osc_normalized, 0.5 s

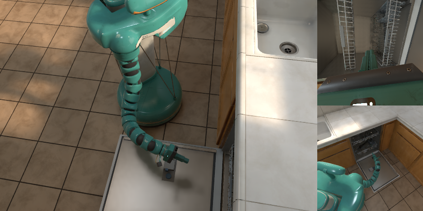R 747 -226 533, 81 54 -24, -2 -39 -92, 0. Camera 1096 -596 1925, -45 28 -85, 57 82 -4

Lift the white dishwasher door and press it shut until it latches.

[-0.467, -0.385, -0.408, 0.333, 0.261, -0.083, 0.91]
